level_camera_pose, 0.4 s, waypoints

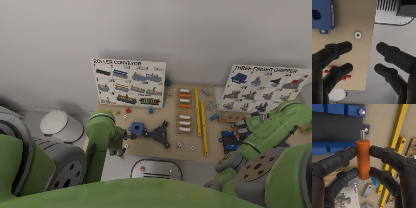R 422 684 210, -30 95 3, -95 -30 -7, 13, tips 19 -15 146, 18 14 146, -18 15 146, -18 -15 146. L -165 644 134, 0 100 0, -2 0 -100, 33, tips 18 25 146, 18 -25 147, -18 -25 147, -18 25 147. Base. Camera 806, 0 88 47, 100 0 0
R605671303470595503405470493013t500500500i500500500m500500500r500500500 L459661284500600500498500400033t500500500i500500500m500500500r500500500 B500500500

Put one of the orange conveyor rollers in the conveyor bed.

R610683295467594503406467507001t500515494i500478490m500479490r500522489 Lt500500499i500500499m500500499r500500499
